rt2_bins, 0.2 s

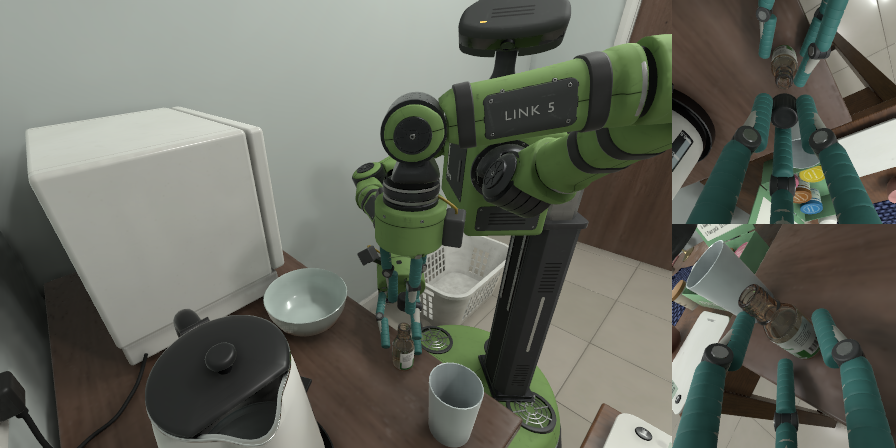R 278 406 858, 0 95 -31, 99 -3 -10, 50. L 284 421 959, 0 0 -100, -73 -68 0, 22. Camera 331 785 1272, 10 -87 -48, -99 -8 -6

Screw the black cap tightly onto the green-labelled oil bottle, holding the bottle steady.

0 128 129 128 128 130 127 130 128 128 128 128 128 128 252
